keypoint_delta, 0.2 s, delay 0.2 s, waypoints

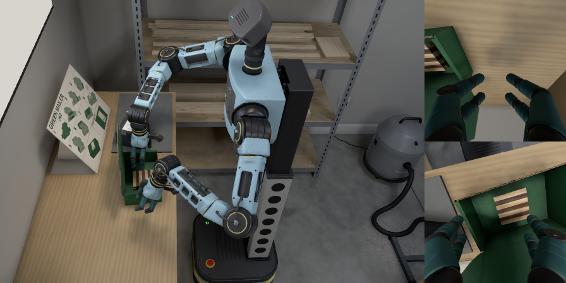R -211 1213 1123, -1 100 0, -13 -1 -99, 104, tips 18 -60 131, 19 60 131, -19 60 131, -19 -60 131. L -176 1199 874, -42 91 -3, 7 0 -100, 35, tips 19 25 131, 19 -26 131, -19 -25 131, -19 26 131. Base. Camera 1324, 4 70 71, 100 -6 0

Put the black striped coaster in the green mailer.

R507467588541498485459500521t500501501i500500500m500500500r500500500 L499500501503500494501500503t500500500i500501500m500500500r500500500 B500499500
